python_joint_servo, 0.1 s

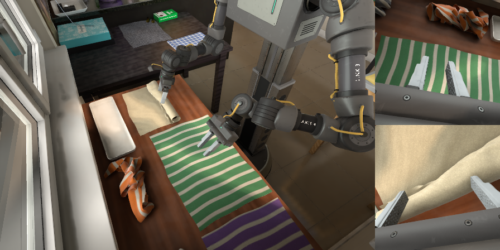R joints 1 5 -13 105 -2 -84 35, 476 -213 860, 36 0 -93, -32 -94 -12, 110. L joints 23 46 -48 120 -26 -66 85, 521 261 978, 71 -4 -71, -5 -100 0, 31. Torso joints 901. Camera 783 602 1606, -32 -57 -76, -86 51 -1
right.servo_j([0.010, 0.087, -0.219, 1.826, -0.030, -1.464, 0.609])
right.gripper.move(0.110)
left.servo_j([0.401, 0.803, -0.845, 2.091, -0.462, -1.159, 1.483])
left.gripper.move(0.031)
torso.move(0.901)

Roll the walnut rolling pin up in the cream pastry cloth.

right.servo_j([0.013, 0.043, -0.139, 1.807, -0.108, -1.448, 0.504])
left.servo_j([0.402, 0.801, -0.843, 2.090, -0.469, -1.159, 1.487])
